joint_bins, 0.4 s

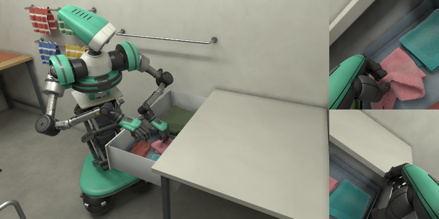R joints 49 32 -47 113 38 -59 25, 538 7 237, 15 26 -95, 80 54 27, 60, tips 15 10 125, 21 84 126, 4 84 125, -12 85 121, -28 86 109. L joints 26 51 -58 123 -7 -84 91, 429 202 60, 11 6 -99, -89 -44 -13, 0, tips 17 -44 122, 21 -60 127, 4 -58 125, -12 -52 122, -28 -54 109. Torso joints 181. Base. Camera 1454 -457 976, -72 48 -50, 57 82 -4

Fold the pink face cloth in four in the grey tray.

128 128 128 128 128 128 128 159 128 128 128 128 128 128 128 128 128 128 128 128 128 128 128 128 129 128 133 118 124 129 0 128 128 128 128 128 128 128 128 128 128 128 128 128 128 128 128 128 128 128
